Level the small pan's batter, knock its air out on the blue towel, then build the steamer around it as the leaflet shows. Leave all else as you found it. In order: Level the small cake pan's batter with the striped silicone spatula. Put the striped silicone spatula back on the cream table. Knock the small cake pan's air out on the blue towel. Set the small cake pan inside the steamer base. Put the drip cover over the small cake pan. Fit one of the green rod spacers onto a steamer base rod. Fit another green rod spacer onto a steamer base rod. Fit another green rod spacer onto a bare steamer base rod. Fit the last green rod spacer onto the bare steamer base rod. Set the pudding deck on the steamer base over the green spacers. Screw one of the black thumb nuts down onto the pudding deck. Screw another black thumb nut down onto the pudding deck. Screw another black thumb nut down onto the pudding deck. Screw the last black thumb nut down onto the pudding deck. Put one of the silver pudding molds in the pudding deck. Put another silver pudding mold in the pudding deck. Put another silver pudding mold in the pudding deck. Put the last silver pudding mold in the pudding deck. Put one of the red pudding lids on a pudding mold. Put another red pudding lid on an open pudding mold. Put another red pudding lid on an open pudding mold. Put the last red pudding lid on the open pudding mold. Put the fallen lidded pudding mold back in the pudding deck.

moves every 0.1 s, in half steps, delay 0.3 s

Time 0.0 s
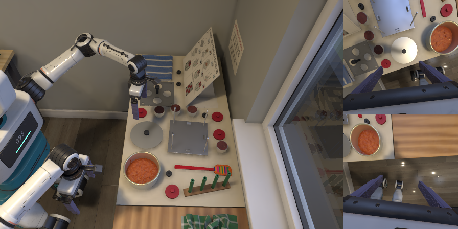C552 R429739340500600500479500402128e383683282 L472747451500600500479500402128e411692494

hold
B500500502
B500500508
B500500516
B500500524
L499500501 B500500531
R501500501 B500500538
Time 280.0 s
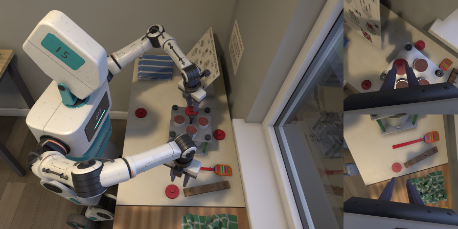C552 R517750358500600500591500458040e450673325 L536750454515598515570500429030e490687510

L578528485499558504500
L578530485499558504500
L577538483497558503500
L576548482497558503500
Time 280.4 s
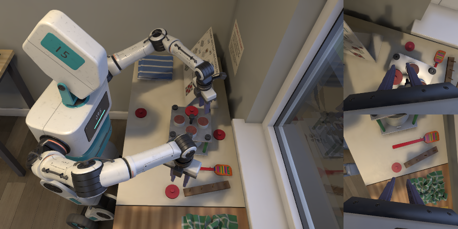C552 R517750358500600500591500458040e450673324 L549747451514599509544502410038e494689503

L569572486499552504500
L557594487499542501500
L536610492500526500500e512554465
L517610496500512500500e505550486
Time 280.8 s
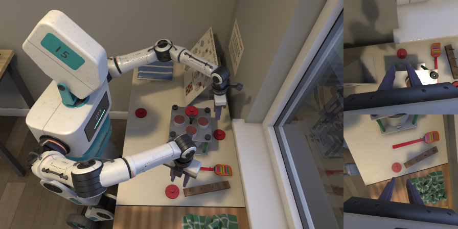C552 R516750358500600500591500458040e450673324 L567756448512599500496501400038e500697492

L506590500e503542500
Re500500500 L501562501e500528506
L500532500500500497500
hold
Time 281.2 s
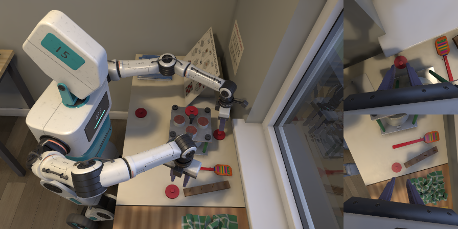C552 R517750358500600500591500458040e450673324 L575778446509600498475500403038e503709483

hold
hold
L503512500
L503524500
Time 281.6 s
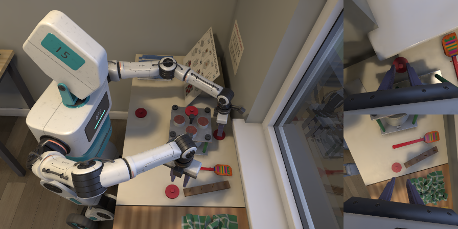C552 R517750358500600500591500458040e450673324 L576787446510599498474500403038e503713484

L501530499
L500526497
L500516497
L500504500
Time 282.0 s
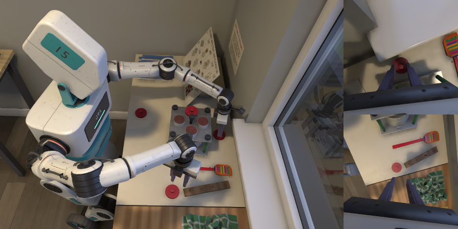C552 R517750358500600500591500458040e450673324 L576788446510599497474500403038e503714483

hold
L501500501500500500462
L500500500
hold
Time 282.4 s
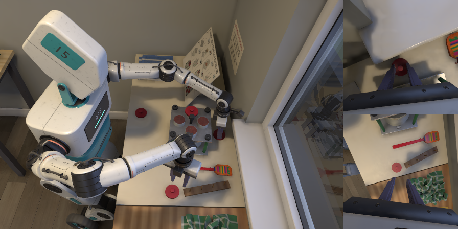C552 R517750358500600500591500458040e450673324 L576792445510599497474500403038e503716482

hold
hold
hold
hold
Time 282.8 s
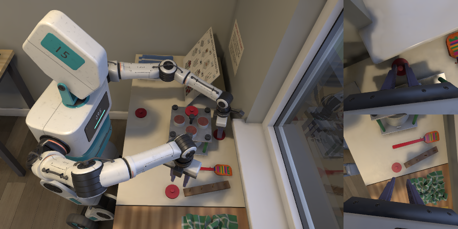C552 R517750358500600500591500458040e450673324 L576792446510599497474500403019e503716483

hold
L500472500
L500438500
L500402500
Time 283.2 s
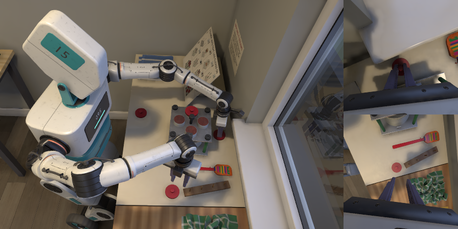C552 R517750358500600500591500458040e450673324 L576792446510599497474500403018e503716483

L497384500
L489374498e493434499
L474378493e488432508
L447392487
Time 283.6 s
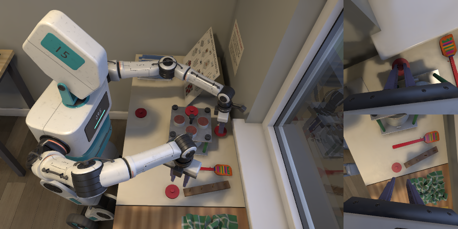C552 R517750358500600500591500458040e450673324 L576780446510599497474500403018e503710483

L425414481
L425444481
L441470485
L467488492
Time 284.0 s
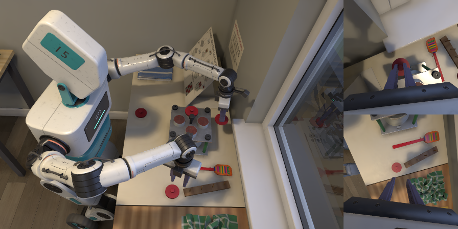C552 R517750358500600500591500458040e450673324 L570754444511599498474500403018e501697487

hold
L499502499
hold
L496502499
